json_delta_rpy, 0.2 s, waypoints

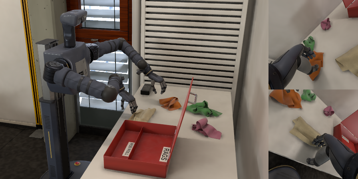R 382 112 855, -9 0 -100, 100 1 -9, 59, tips 15 10 124, 21 84 126, 4 84 125, -13 85 121, -28 88 109. L 528 322 914, 17 -2 -99, -98 12 -17, 30, tips 15 -24 124, 21 -69 125, 4 -69 125, -12 -70 122, -28 -71 110. Base. Camera 1031 -1624 1747, -31 87 -38, 94 33 0

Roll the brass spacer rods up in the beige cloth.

{"right": {"position": {"x": 30.6, "y": 1.7, "z": 7.3}, "rotation": {"roll": 0.0, "pitch": -1.5, "yaw": -0.5}, "grip": 0.75, "thumb": {"thumb_x": 0.0, "thumb_y": -7.0, "thumb_z": -0.1}, "index": {"index_x": 0.0, "index_y": 5.2, "index_z": -0.2}, "middle": {"middle_x": 0.0, "middle_y": 5.4, "middle_z": -0.1}, "ring": {"ring_x": 0.0, "ring_y": 5.5, "ring_z": -0.3}, "little": {"little_x": 0.2, "little_y": 3.7, "little_z": -0.7}}, "left": {"position": {"x": 0.1, "y": 0.0, "z": -0.1}, "index": {"index_x": 0.0, "index_y": -0.1, "index_z": 0.0}, "middle": {"middle_x": 0.0, "middle_y": -0.1, "middle_z": 0.0}, "ring": {"ring_x": 0.0, "ring_y": -0.1, "ring_z": 0.0}, "little": {"little_x": 0.1, "little_y": 0.0, "little_z": 0.0}}}
